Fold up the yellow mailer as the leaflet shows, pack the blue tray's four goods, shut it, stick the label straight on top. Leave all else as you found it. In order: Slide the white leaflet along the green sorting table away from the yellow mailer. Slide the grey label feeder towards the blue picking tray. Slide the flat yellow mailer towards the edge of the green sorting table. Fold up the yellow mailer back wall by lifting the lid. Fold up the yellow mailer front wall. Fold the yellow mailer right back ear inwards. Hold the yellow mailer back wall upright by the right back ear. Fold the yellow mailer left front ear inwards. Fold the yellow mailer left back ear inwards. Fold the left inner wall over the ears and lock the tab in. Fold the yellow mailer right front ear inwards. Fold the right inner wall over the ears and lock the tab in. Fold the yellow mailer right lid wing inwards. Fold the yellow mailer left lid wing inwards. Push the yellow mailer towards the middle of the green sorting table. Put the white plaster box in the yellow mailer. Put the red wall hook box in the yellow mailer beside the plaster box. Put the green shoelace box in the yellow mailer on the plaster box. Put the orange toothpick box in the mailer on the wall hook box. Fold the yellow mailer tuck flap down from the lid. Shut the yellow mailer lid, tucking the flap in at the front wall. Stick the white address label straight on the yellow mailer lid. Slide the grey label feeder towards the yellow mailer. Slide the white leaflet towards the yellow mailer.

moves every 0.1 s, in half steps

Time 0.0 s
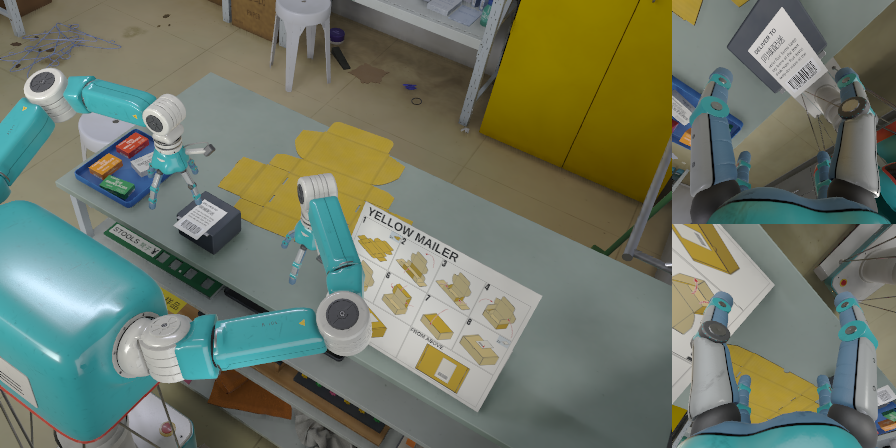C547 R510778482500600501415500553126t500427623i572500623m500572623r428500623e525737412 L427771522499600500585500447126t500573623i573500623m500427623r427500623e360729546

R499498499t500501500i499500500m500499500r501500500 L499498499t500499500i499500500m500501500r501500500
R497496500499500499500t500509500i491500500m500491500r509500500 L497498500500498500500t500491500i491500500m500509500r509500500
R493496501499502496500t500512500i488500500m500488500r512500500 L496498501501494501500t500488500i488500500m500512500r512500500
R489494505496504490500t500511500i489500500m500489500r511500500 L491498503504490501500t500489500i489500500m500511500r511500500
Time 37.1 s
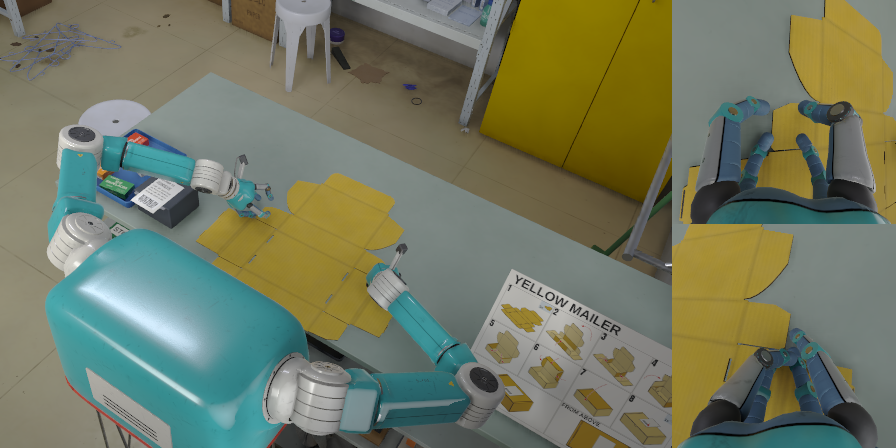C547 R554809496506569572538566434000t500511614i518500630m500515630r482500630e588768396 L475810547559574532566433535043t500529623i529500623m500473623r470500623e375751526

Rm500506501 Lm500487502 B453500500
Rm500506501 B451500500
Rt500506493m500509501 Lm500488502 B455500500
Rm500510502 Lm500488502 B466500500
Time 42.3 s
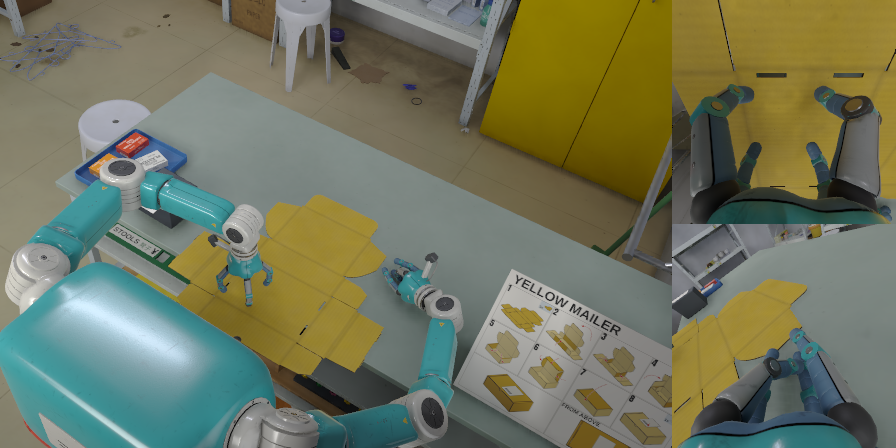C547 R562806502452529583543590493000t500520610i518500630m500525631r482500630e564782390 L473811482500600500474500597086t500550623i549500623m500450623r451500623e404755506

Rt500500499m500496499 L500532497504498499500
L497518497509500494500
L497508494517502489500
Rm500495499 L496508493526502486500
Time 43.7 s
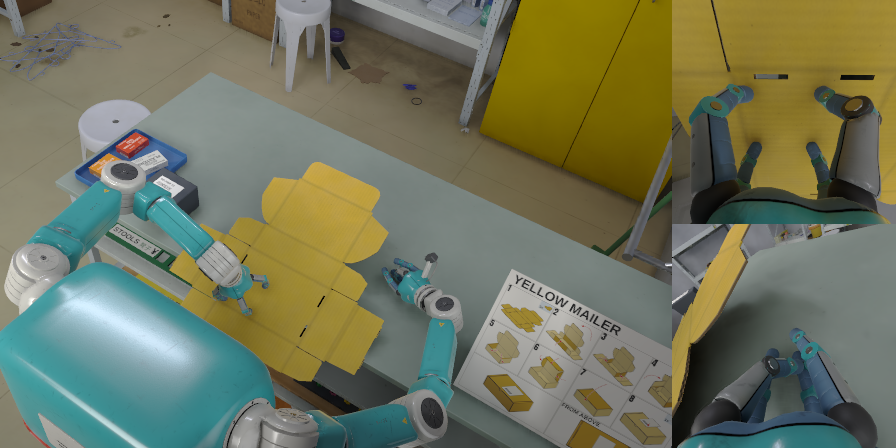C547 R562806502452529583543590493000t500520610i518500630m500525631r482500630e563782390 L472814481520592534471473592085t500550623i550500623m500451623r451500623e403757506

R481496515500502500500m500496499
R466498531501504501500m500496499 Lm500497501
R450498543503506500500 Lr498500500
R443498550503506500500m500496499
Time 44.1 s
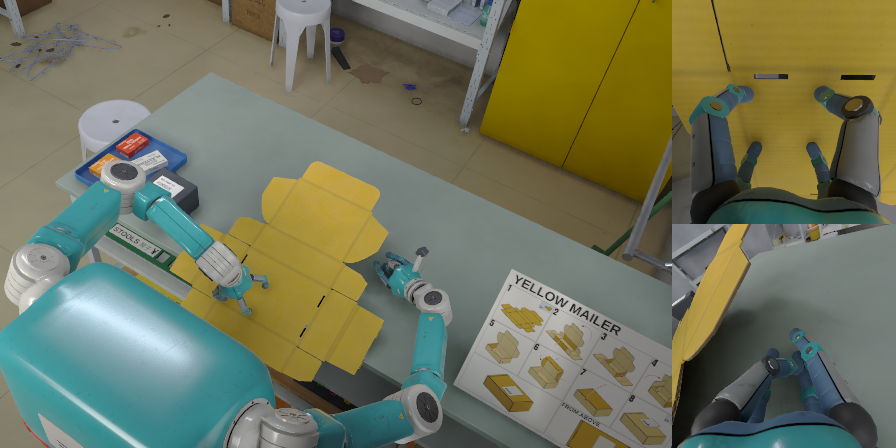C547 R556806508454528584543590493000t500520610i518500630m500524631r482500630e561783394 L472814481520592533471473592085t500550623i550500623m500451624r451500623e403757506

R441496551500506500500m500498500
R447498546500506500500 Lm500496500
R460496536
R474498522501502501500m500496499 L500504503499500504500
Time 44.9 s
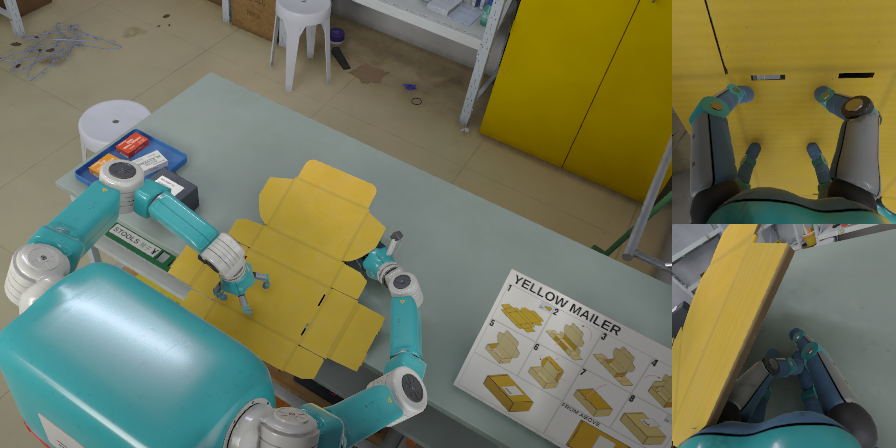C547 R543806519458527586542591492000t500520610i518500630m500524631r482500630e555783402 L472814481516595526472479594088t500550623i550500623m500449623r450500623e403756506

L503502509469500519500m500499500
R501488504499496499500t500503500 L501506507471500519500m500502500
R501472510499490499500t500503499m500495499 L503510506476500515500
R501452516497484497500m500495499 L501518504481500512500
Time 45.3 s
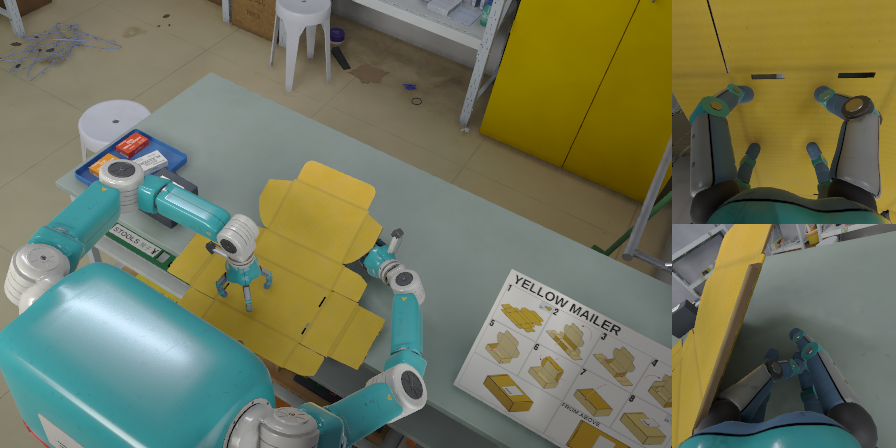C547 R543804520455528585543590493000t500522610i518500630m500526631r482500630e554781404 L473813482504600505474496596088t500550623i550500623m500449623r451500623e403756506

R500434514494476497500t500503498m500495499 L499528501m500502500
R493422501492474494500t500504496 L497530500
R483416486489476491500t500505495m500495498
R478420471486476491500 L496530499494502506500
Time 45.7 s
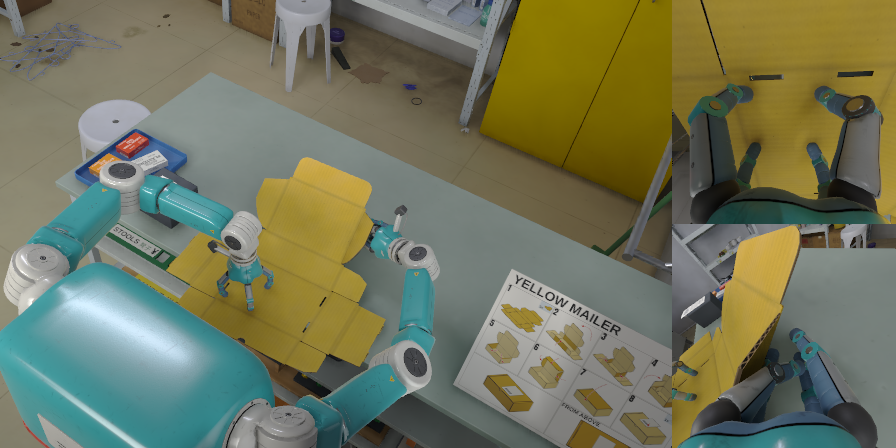C547 R542791520444533576546589496000t500523610i518500630m500527631r482500630e556769410 L473813482503600503473498596087t500550623i550500623m500449623r450500623e404757506

R475428463489472491500m500494498
R474436459489470491500t500503497m500497500
R472440454490466493500t500497499 Lt500499501r497500502
R472448452493464493500t500496500 Li499500501m500502500
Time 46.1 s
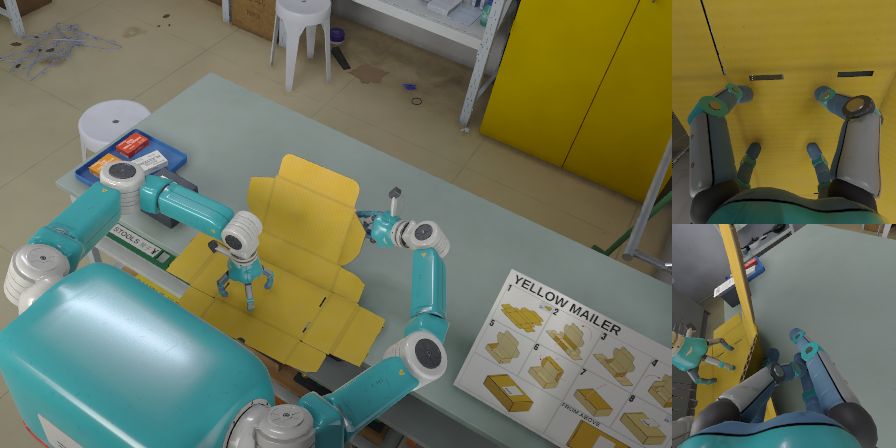C547 R536775510430543557553585501000t500523609i518500630m500527631r483500630e561759409 L473813482502600502473499596087t500550623i550500622m500449623r450500623e404757506

R470462449496464496500
R468472447497464497500t500496502 Lt500499500
R467478449497462497500t500499501m500498499
R467484449499462496500t500501499 Li499500502
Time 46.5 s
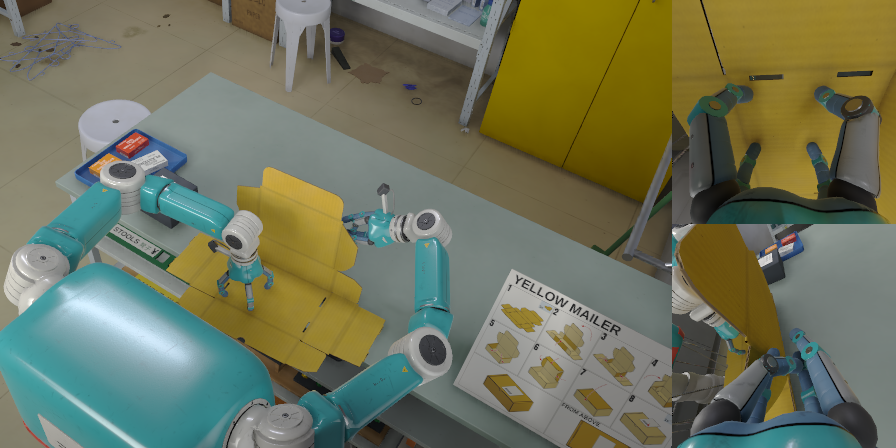C547 R529768498419547536554583514000t500518610i518500630m500524631r483500630e562755409 L473813482502600502473499596087t500550623i550500622m500449623r450500623e404757506

R464492449497464494500t500502499r498500501 Lm500503500
R470498454496470493500m500499500
R478500466497476494500r497500501 Lm500501500
R488500481499486496500t500501500 Lm500499500
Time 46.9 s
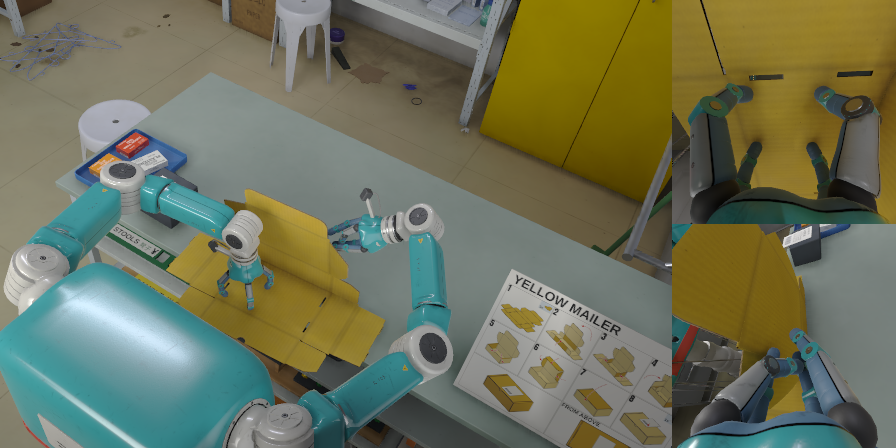C547 R522768488416551516554581525000t500520610i518500630m500524630r484500631e562754409 L473813482502600501473499596085t500550623i550500623m500452623r450500623e404757506

R496500493m500498500
Rr496500501 Lt500499500
Rt500501499 Li498500502
hold
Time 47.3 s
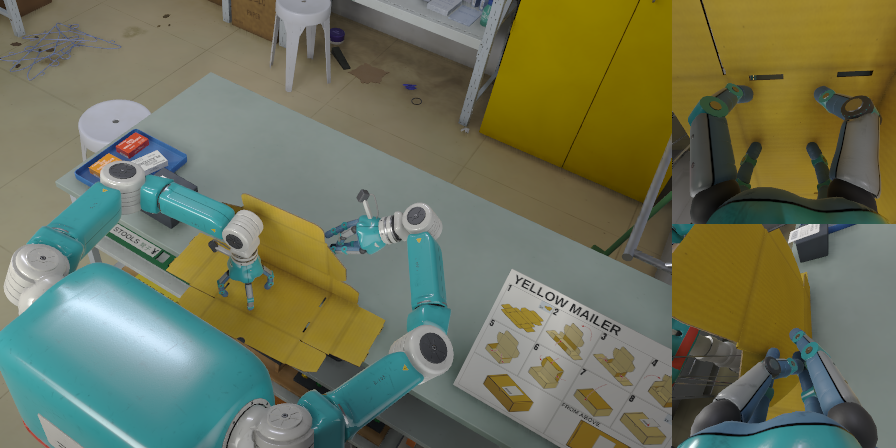C547 R521768487416552514554580526000t500520610i518500630m500524631r483500631e562754409 L473813482502600501473499596085t500550623i550500623m500451623r450500623e404757506

Rm500497500
Rt500501499
R501502504r496500500
Lt500501500
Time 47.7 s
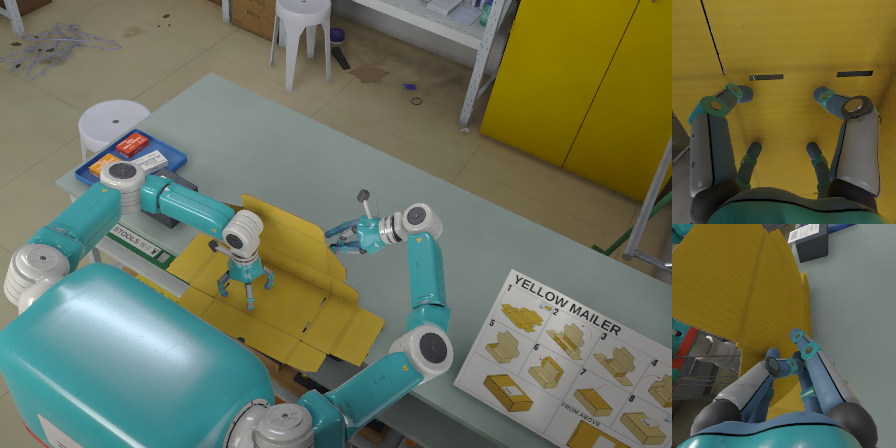C547 R521768487416552514554580526000t500520610i518500630m500525631r483500631e562754409 L473813482501600501473499596085t500549623i550500623m500451623r450500623e404757506

Rm500495499r495500500
Rr494500500
Rr493500500 Lr496500501
R501498504m500495499r493500500
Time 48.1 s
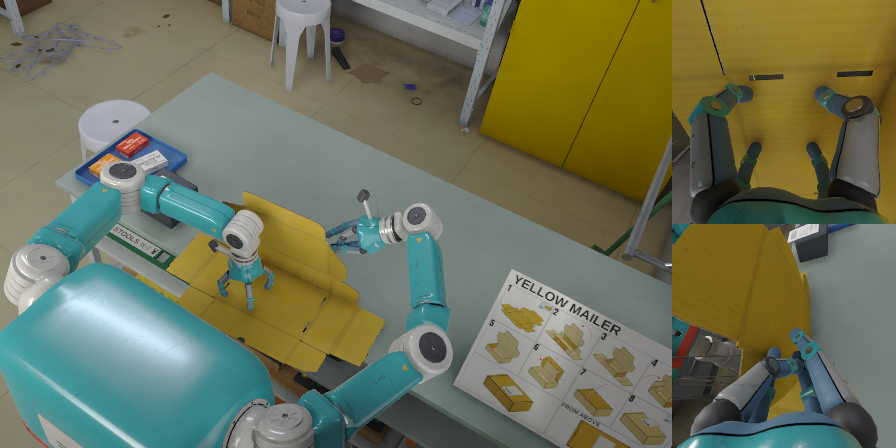C547 R521768487416552514554580526000t500520610i518500630m500524631r485500630e562754409 L473813482501600501473499596086t500550623i550500623m500451623r450500623e404757506

R507498516500504503500r493500500
R514500531501512504500t500501499r492500500 Li498500502r496500502
R525500554501522507500m500498500r492500500
R532502570503528509500r491500500
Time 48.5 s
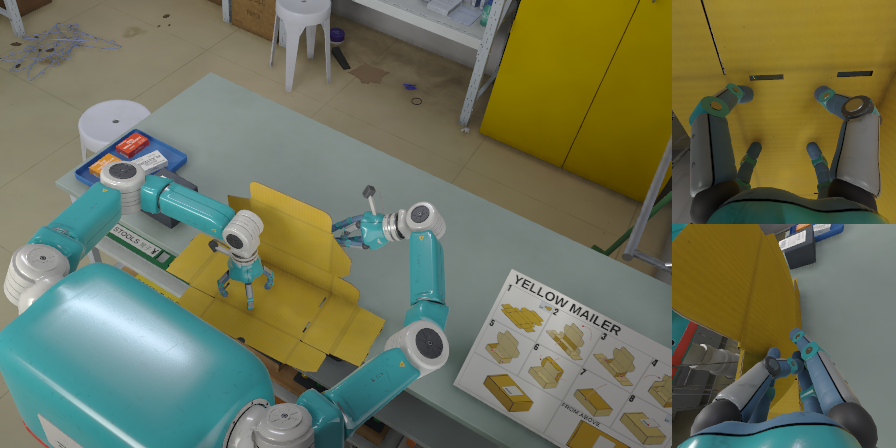C547 R524768494416549522554582522000t500520610i518500630m500524631r484500631e560754412 L473813482501600501473499596086t500550623i550500623m500451623r450500623e404757506

R532508570501532507500r490500500
R532516561501534504500m500496499r490500499
R532522556503536503500m500496499r491500499
R529528553503536503500r493500499 Lr496500501
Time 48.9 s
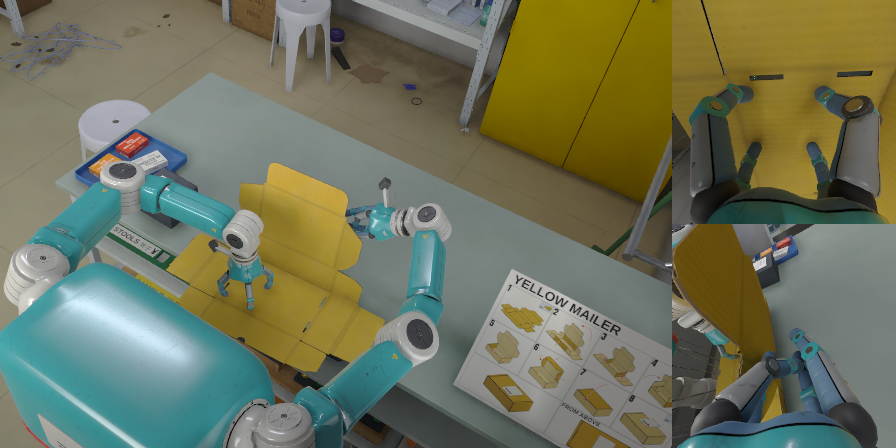C547 R531771508422545542554584510000t500520610i518500630m500524631r475500630e556754415 L473813482501600501473499596086t500550623i550500623m500451623r450500623e404757506

R525538551503534506500m500496499
R523546550504534507500m500498499r499500500
R523554547507534507500r501500501
R522560543508534509500m500498500r502500501
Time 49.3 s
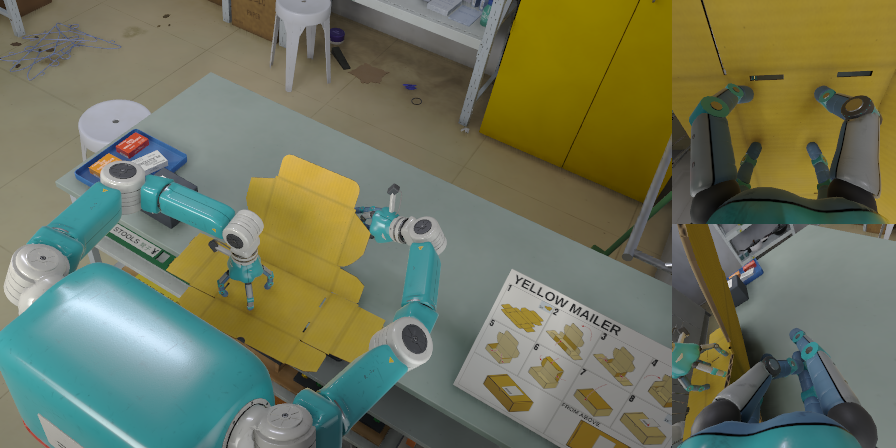C547 R537780518433540562551586500000t500520610i518500630m500524631r472500630e554760416 L473813482501600501473500596086t500550623i550500623m500451623r450500623e404757506

R518570536510534507500r506500501
R515568530510532507500r507500501 L496528499t500496500i494500501m500505500r502500501
R511554523507524504500r506500500 L496514499t500495500r504500500
R507538516504516504500m500495499r504500500 L496496499i495500500m500505500
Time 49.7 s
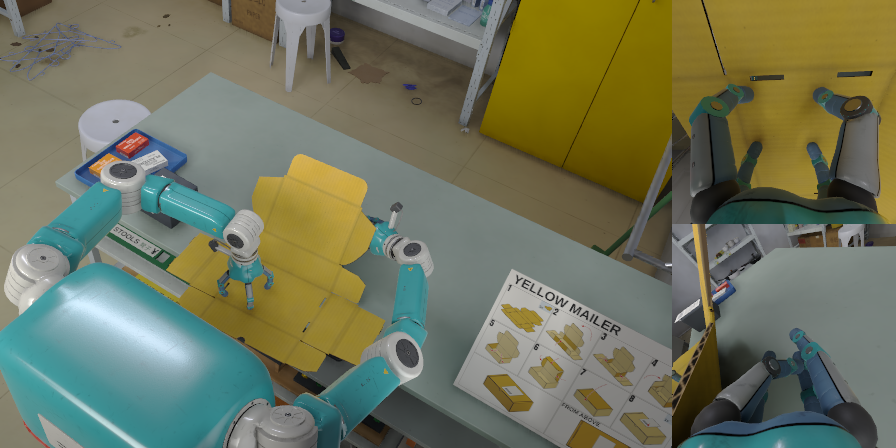C547 R540794525446533578546589495000t500520610i518500630m500525631r477500631e551770414 L473813482500600500473500596080t500547623i549500623m500453623r450500623e404756506

R504516507r505500499 L491476503499500501500t500496500i495500500m500505500r505500500
R500502500 L484458512500496500500t500495500i495500500m500505500r505500500
R497494497501500499500m500498500r503500500 L466464531501486499500i495500500r505500500
L447482552501476499500m500502500r505500500
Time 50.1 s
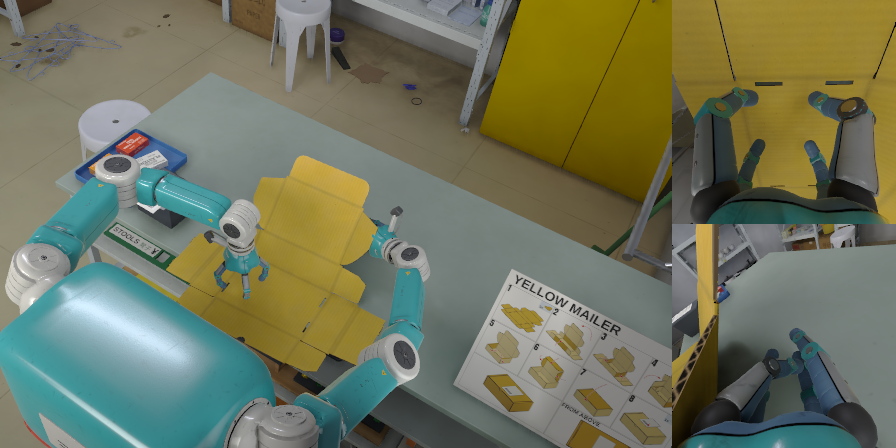C547 R541796526448531580544589494000t500520610i518500630m500524631r482500630e550772414 L469808486500600500469500595070t500542623i543500623m500458623r455500623e400753507

L435494566500470500500t500497500i495500500m500505500r505500500
Rm500496499 L430496571500468500500t500492498i489500498m500512498r511500498
L428496572500466500500t500500499i499500500m500499500r501500500e422484503
L431496570500466500500t500502500i502500500m500496500
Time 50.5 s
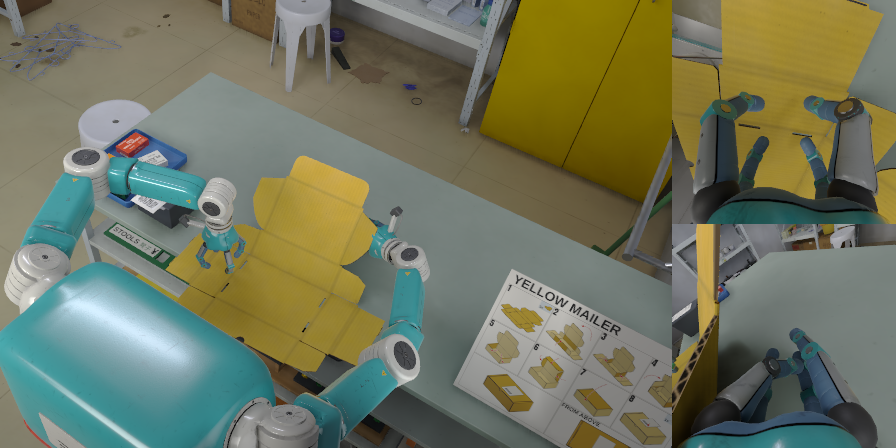C547 R541796526448531580545589494000t500520610i518500630m500524631r482500631e550772414 L455807501500600500447500585057t500537622i536500622m500465622r463500622e383751509

Rm500496499 L435498563500470500500i505500501m500494501
Rm500498500 L445504553500476500500
L464518535500484500500
L483532517500492500500
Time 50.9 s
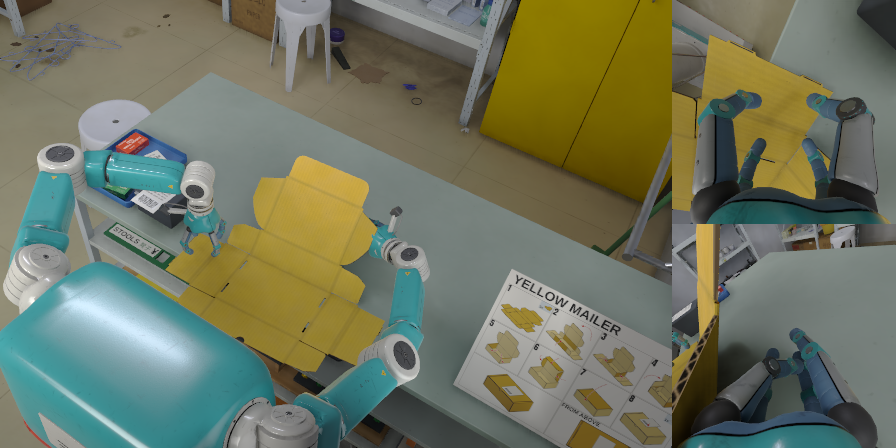C547 R541796526448531580545589494000t500520610i518500630m500525631r482500631e550772414 L444808512500600500433500574067t500540623i540500623m500460623r460500623e371750508

Rm500496499 L493536504
L499532499
Rm500497499 L500526497
Rm500495499 L500530497
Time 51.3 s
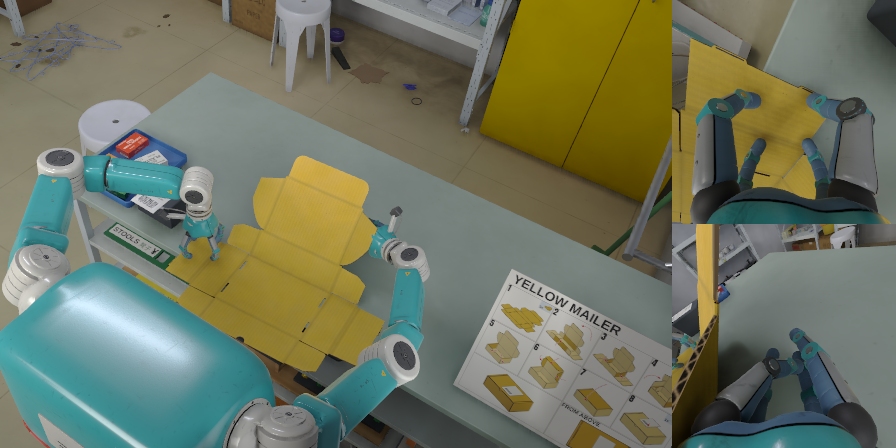C547 R541796526448531580545589494000t500520610i518500630m500524631r482500631e550772414 L443813513500600500432500573067t500540623i541500622m500460623r460500623e371752508

Rm500498500 L500532497
hold
Li500500502
Rm500496499
R500498503 Lt500501501m500499502
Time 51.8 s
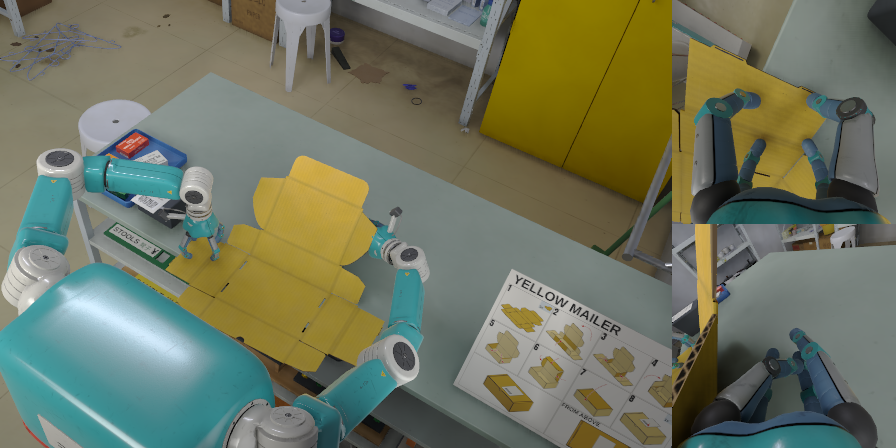C547 R541796526448531580545589494000t500520610i518500630m500524631r482500631e550772414 L443814513500600500432500573067t500540623i541500622m500460622r460500622e371752508

R497484497497494497500 Li500500503r499500501
R494468491494486497500m500498499
R488444484493478496500
R485430476490470493500 Lr499500501
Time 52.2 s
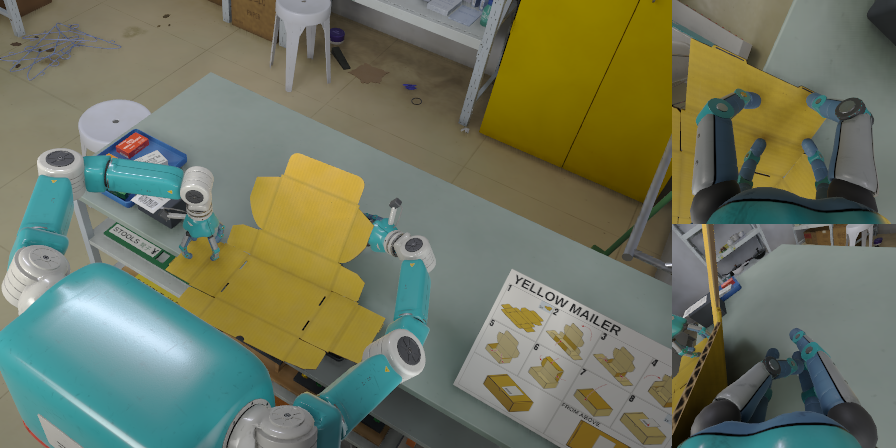C547 R538788523440535572548588497000t500520610i518500630m500524630r482500631e552768414 L443813513500600499432500573067t500540623i541500623m500460623r460500623e371752508

R481426466490466490500m500498500
R477434459492464491500
R475442454493464493500
R474448453493464493500r498500500
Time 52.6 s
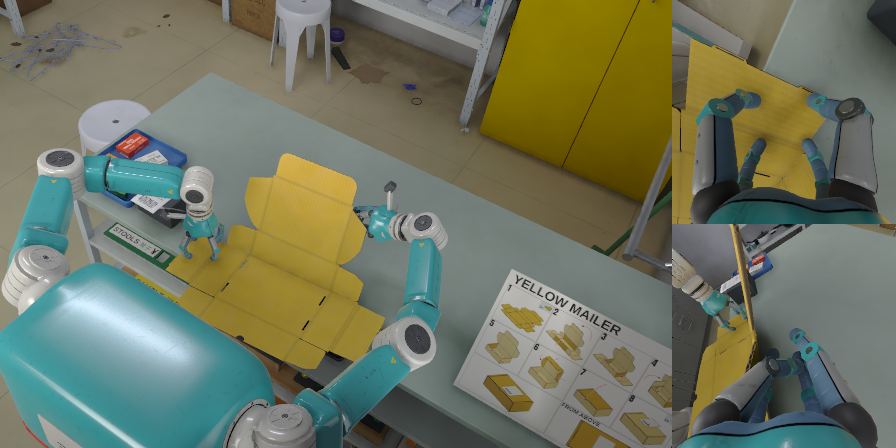C547 R533774512426543552553584505000t500520610i518500630m500524631r483500631e555758415 L443813513500600499432501573067t500540623i541500623m500460623r460500623e371752508

R471460450494462494500 Lm500498502
R470470446496462496500t500501499r498500500 Li500500503
R467478446497462497500r499500500
R464484449497462497500 Lr498500501
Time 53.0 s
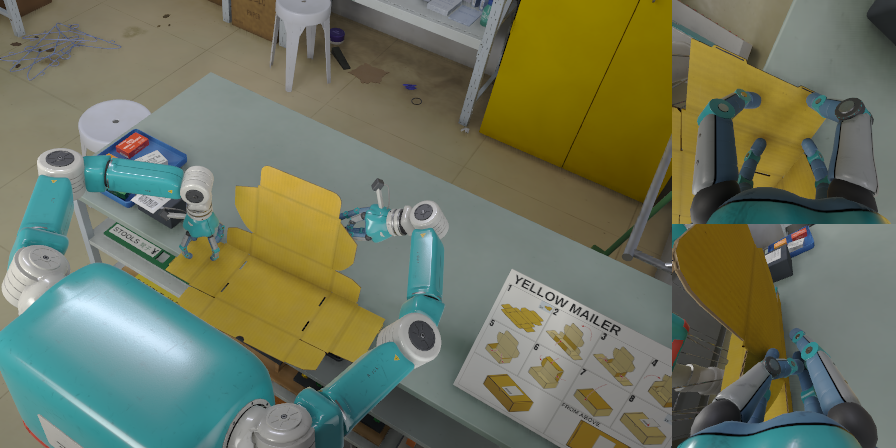C547 R526768500417548529553583518000t500520610i518500630m500524631r482500630e557753414 L443813513500600499432501573067t500540623i541500623m500460623r460500623e371752508

R461490454499464496500 Lt500502500
R455496460499466493500
R441506474499474490500r499500500
R427514488497480486500 Lt500499500i500500502m500497501
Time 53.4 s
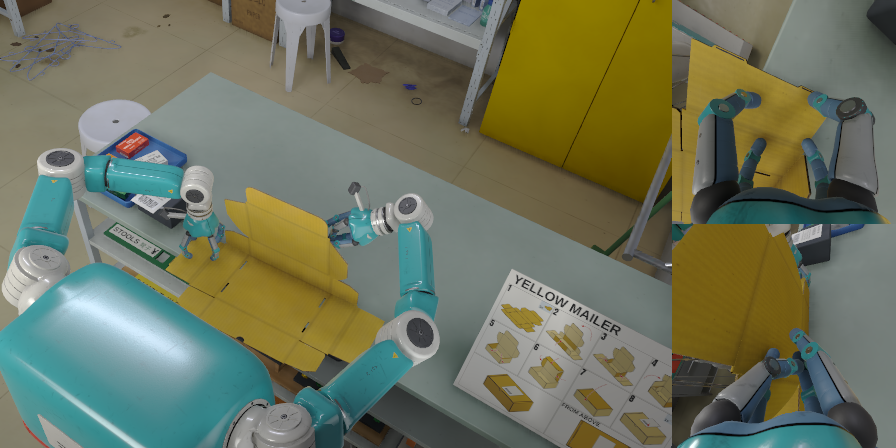C547 R517768492415552511553580529000t500520610i518500630m500524631r483500630e556753415 L443813513500600499432501573068t500542623i541500623m500460623r460500623e371752508

R418522496497486483500r499500500
R417526503497490483500r500500501
R423540510497500483500t500502499m500497500
R433554517497510486500r498500501
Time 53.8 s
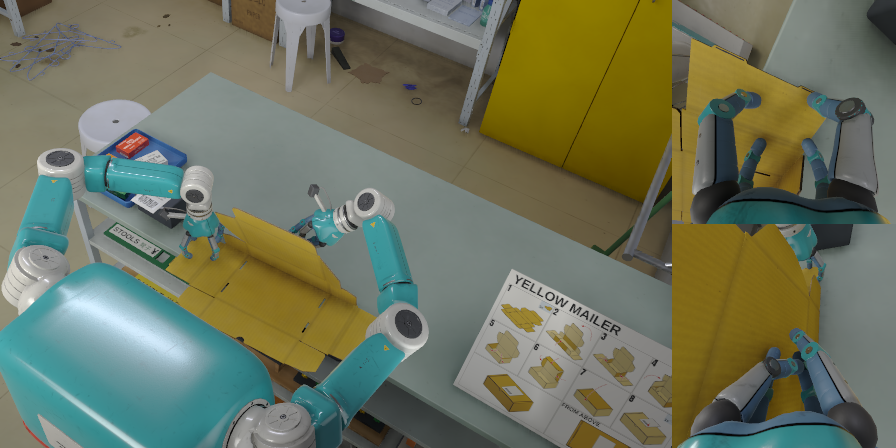C547 R498776492423564505562572530000t500520610i518500630m500525631r485500630e552753419 L443813513500600499432501573068t500541623i541500623m500460623r460500623e371752508

R440562522497516489500r494500501
R444564526499518490500t500501499m500495499r493500501
R450566532499522490500m500495499r495500501 Lm500496501r497500501
R459566532500526492500
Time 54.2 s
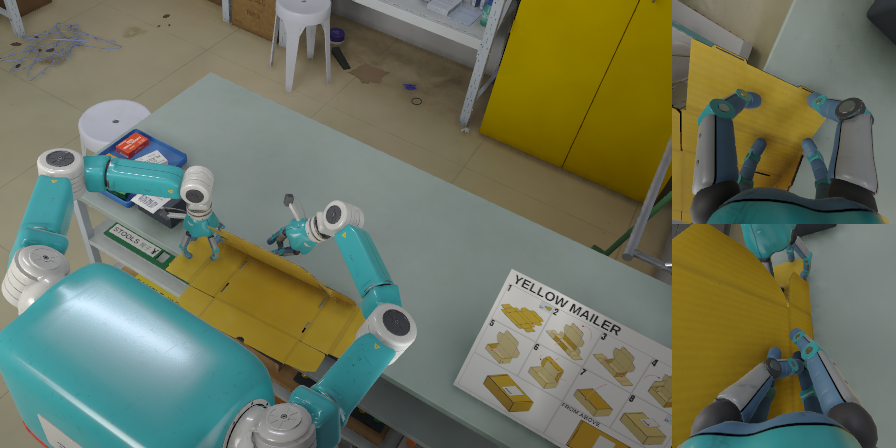C547 R487790498430569515571568519000t500520610i518500630m500525631r486500630e547758421 L443813513500600499432501573067t500541623i541500623m500460623r460500623e371752508

R467554521499524493500t500501499r494500501
R474540505499522496500r493500501e504510496
R480528494500516497500r492500501
R487520490499512499500m500496499r491500501
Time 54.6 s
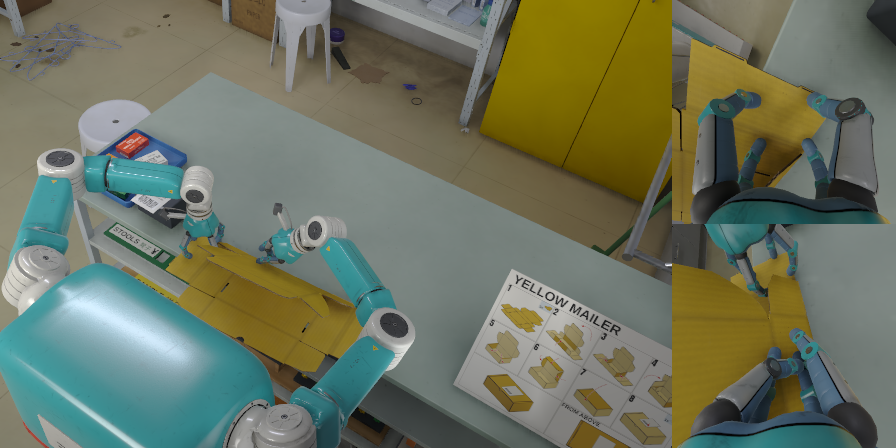C547 R482798499434571525575566509000t500520610i518500630m500524631r486500630e547761421 L443813513500600499432501573067t500541623i541500623m500460623r460500623e371752508

R494512497r491500500
hold
Rm500498499r491500500
Rr490500501 Lm500495500
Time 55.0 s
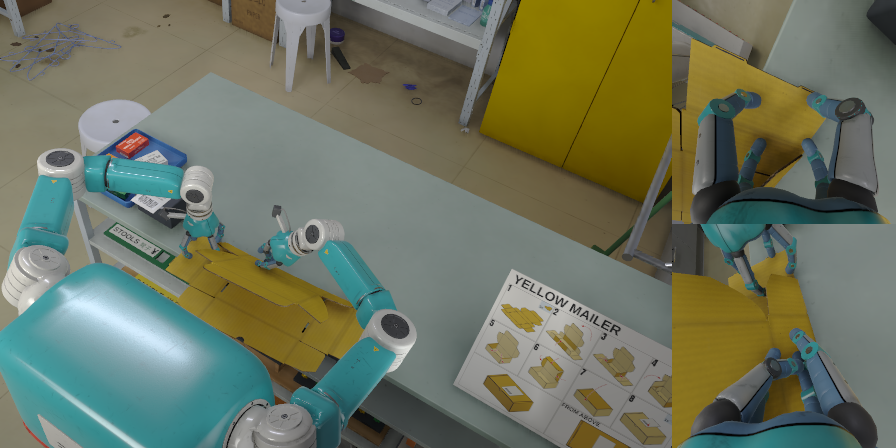C547 R481798498435572526575566507000t500520610i518500630m500524631r485500628e548761420 L443813513500600499432501573067t500541623i541500623m500460623r460500623e371752508

Rt500500499r487500502 Li501500501
Rm500498500r486500503 Lr496500501
Rr491500503
Rt500501499 Li500500502
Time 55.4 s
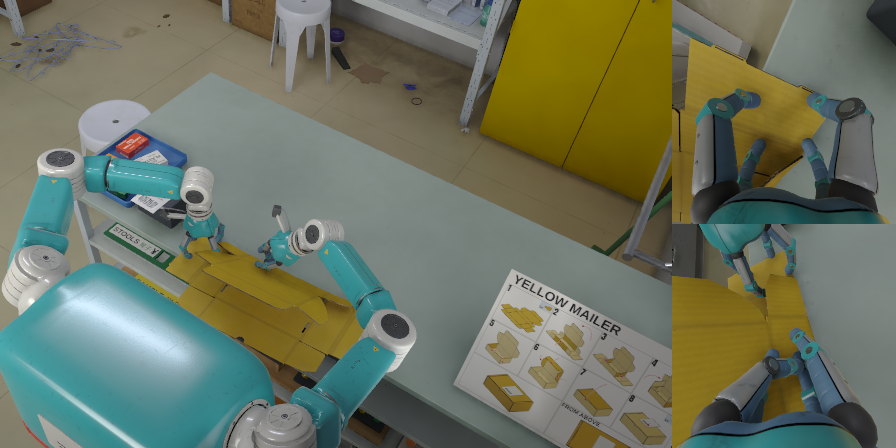C547 R481799499435571526575566507000t500520610i518500630m500524631r483500629e548761420 L443813513500600500432500573068t500541623i541500622m500459623r460500623e371752508

R500502500499500499500r488500503 Lm500496501
Rr489500502
Rr492500502
Rm500497500r490500502
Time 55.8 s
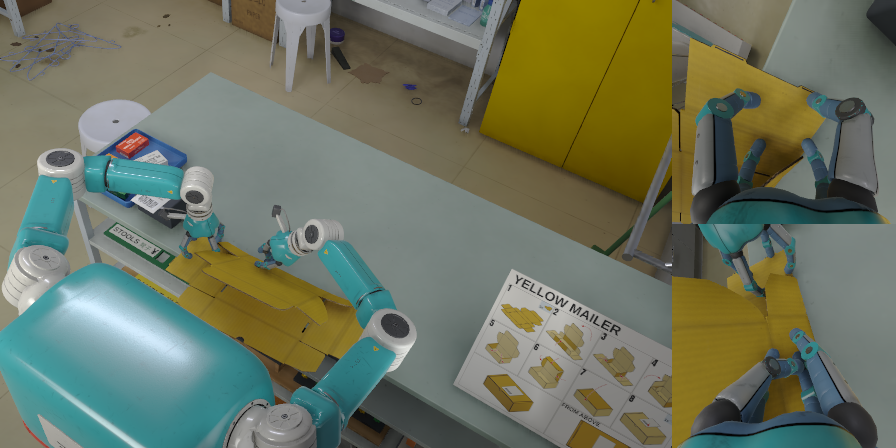C547 R481799498436572526575565507000t500520610i518500630m500525631r483500630e548761420 L443813513500600500432500573068t500541623i541500622m500459623r460500623e371752508

Lm500496502
Rr490500502 Li500500503r495500502
Rm500495499r492500502
Rm500496499r490500503
Rm500496499
Rm500496499r492500502
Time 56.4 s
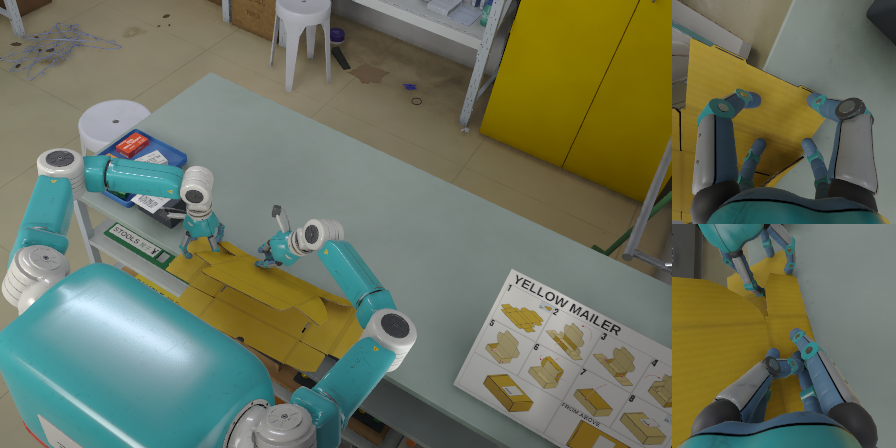C547 R481799498436572526576565507000t500520610i518500630m500524631r483500630e548761420 L443813513500600499432501573068t500541623i541500623m500459623r460500623e371752508

Rm500498500 Lr494500501
Rr491500502
hold
Rm500495499r490500502
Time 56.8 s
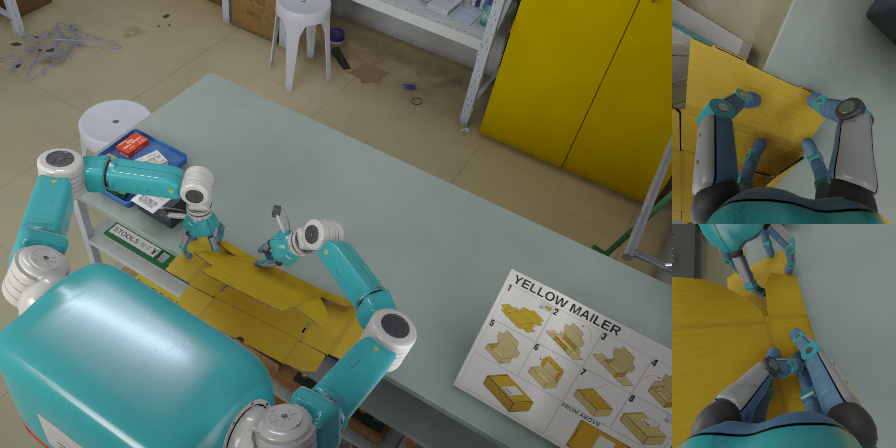C547 R481799498436572526576565507000t500520610i518500630m500524631r484500631e548761420 L443813513500600499432501573068t500541623i541500623m500459623r460500623e371752508

Rm500496499r487500502
Rm500496499r488500502
R501500501500498500500m500496499r487500502
R514496500500494500500m500495499r487500502 Lm500495501r493500501
R530488499500490503500m500498500r487500502 Li499500502r493500500
R547482499500486506500r489500501
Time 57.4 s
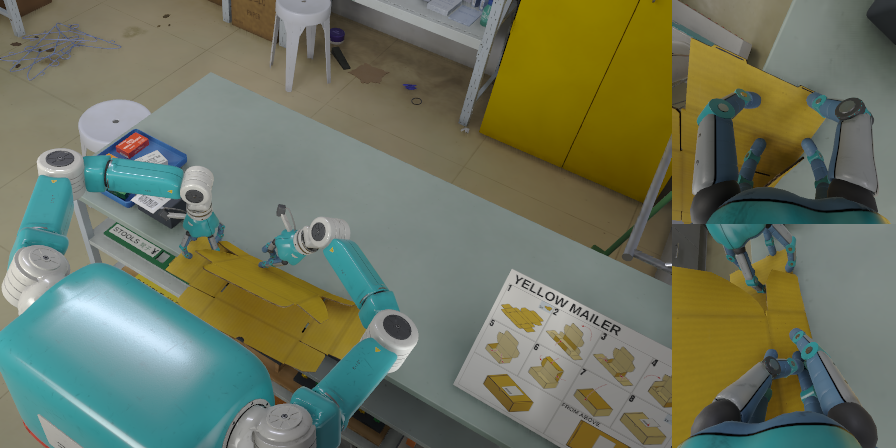C547 R485797498433571523574566511000t500520610i518500630m500525631r478500632e549761420 L443813513500600499432501573068t500541623i541500623m500459623r459500623e371752508

R557476498500480506500r490500501
R565472495501474507500m500496499
R572468491503470511500r495500500
R575470491501476516500m500497499
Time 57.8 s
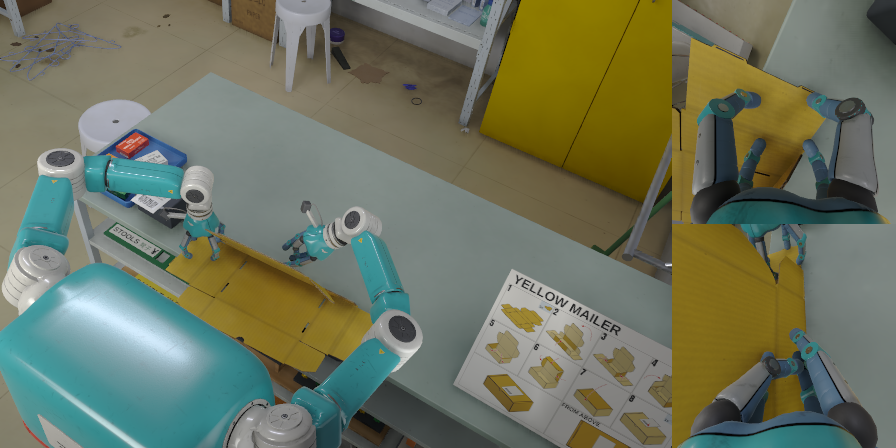C547 R499791496426566511566571525000t500520610i518500630m500524631r474500632e550760419 L443813513500600499432501573068t500541623i541500623m500459623r457500623e371752508

R574472493503484517500m500495499r499500500 Lm500495501r496500501
R572474494503492517500m500498500r501500500
R571476495501498518500r502500500 Lr497500501
R568480498501508516500t500501500
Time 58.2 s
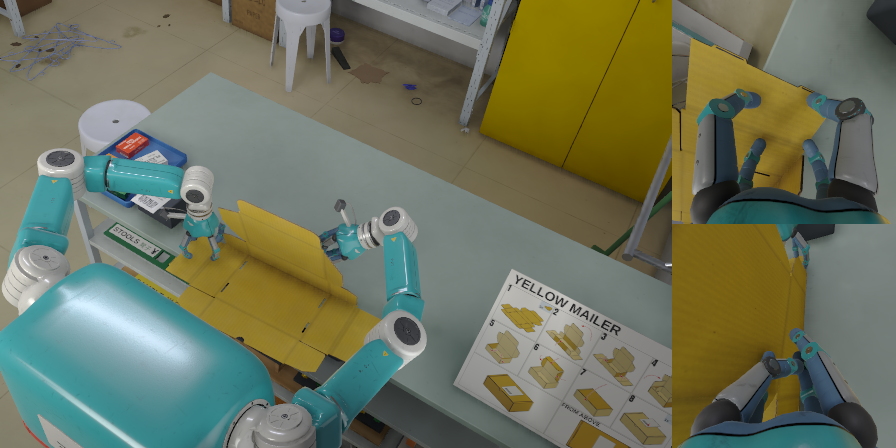C547 R514785494417555508555578529000t500520610i518500630m500525631r475500632e552758418 L443813513500600499432501573068t500541623i541500623m500459623r457500623e371752508

R565482498501514513500t500501499m500496499r502500500 Lr498500501
R564480497500518511500t500501499r502500500
R559480498501520510500r506500499
R554478498501524507500m500498499 Lr499500501
